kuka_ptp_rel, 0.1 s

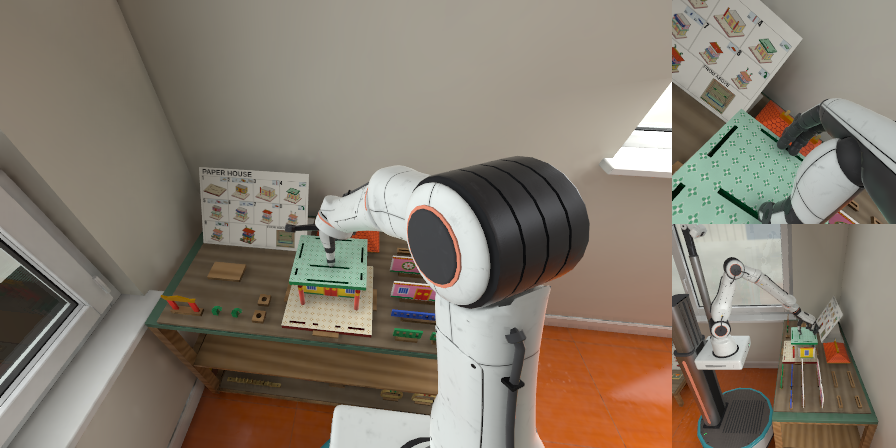R joints -27 18 117 -57 19 65, 608 243 935, 0 0 -100, 100 8 0, 83, tips 20 14 177, 33 116 178, 9 119 178, -14 60 79, -31 60 72. Torso joints 545. Base. Camera 23 166 1615, 71 8 -70, 11 -99 0

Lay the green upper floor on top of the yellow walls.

PTP_REL {A1 0.64, A2 -0.08, A3 0.50, A4 -0.56, A5 -0.71, A6 0.46}
GRIP(67.5)
